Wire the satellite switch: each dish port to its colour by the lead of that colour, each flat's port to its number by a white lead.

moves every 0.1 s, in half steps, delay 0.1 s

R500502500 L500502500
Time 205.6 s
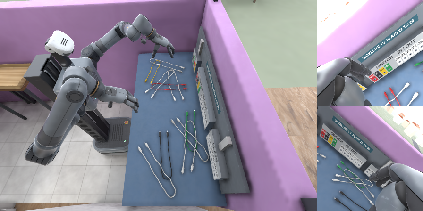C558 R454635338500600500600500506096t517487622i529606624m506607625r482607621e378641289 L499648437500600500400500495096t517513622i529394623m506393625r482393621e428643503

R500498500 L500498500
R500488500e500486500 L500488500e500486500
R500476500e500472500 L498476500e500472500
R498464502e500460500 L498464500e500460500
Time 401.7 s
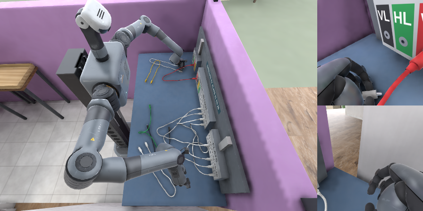C558 R526711276539591513513508401006t518530607i525562609m506544575r487540567e440610269 L547746511530595490481496402001t517468606i525445607m506456572r487459564e466641513

L477436502474502520500t502490496i499509495m500500497r500500497
L453420501467502524500t503488495i499511493m500500497r500500497
L429424501467502522500t503490496i499510494m500500497
L409442499470502521500t504488495i499511493m500500497r500499497
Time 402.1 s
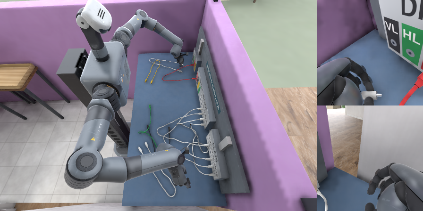C558 R526711276539591513513508401006t518530607i525562609m506544575r487540567e440610269 L541734511517595474483477404000t516468607i525445608m506456568r487459560e459631517

L399456496474502520500t504487494i499512492m500500497
L399462487476502518500t504486494i499513492m500499498
L400468467479502516500r500499499
L406474448481502515500m500499499
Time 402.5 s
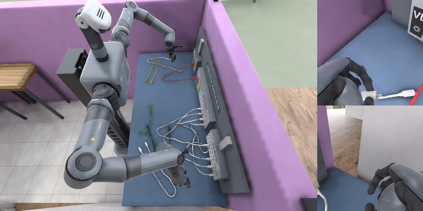C558 R526711276539591513513508401006t518530607i525562609m506544575r487540567e440610269 L521723509504590456487457411000t516467607i525445608m506456564r487458557e444618519

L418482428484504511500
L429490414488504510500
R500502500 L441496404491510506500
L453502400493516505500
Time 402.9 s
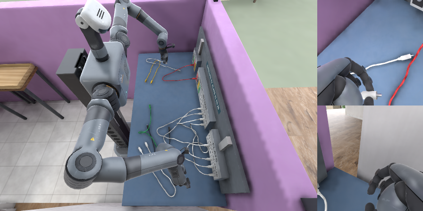C558 R526711276540591513513508401006t518530607i525562609m506544575r487540567e440610269 L503718494496584447489446416001t516467607i525445608m506455563r486457557e434609518

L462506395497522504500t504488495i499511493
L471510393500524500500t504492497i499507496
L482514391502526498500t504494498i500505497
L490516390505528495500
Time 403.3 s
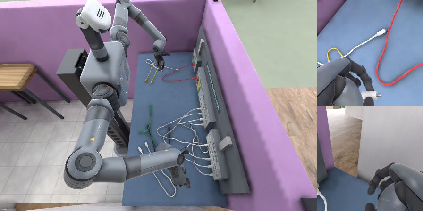C558 R526711276539591512513508401006t518530607i525562609m506544575r487540567e440610269 L494719472487583446477445420001t516468607i525445608m506455563r486457557e437611518

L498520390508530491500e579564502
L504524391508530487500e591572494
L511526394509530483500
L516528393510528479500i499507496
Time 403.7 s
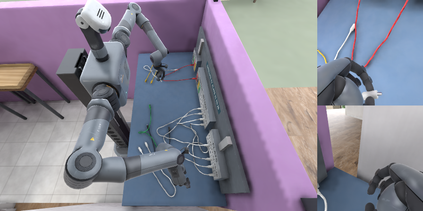C558 R526711276539591512513508401006t518530607i525562609m506544575r487540567e440610269 L492723449481587454457451424002t517468607i525445609m506455563r486457557e453625519

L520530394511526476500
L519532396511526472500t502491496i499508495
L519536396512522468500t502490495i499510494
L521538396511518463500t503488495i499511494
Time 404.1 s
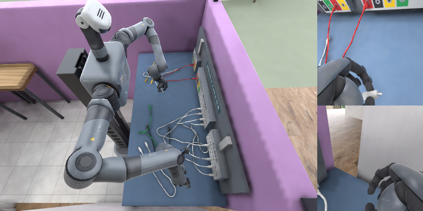C558 R526711276539591512513508401006t518530607i525562609m506544575r487540567e440610269 L497729426488593465435466432002t517468607i525445609m506455563r486457557e473646508

L519544406512512459500t503487494i499512492
L518550416510504459500t504486493i499513491e569556383
L515550432505500472500e567520388
L513544450502502488500i499513492e551500414
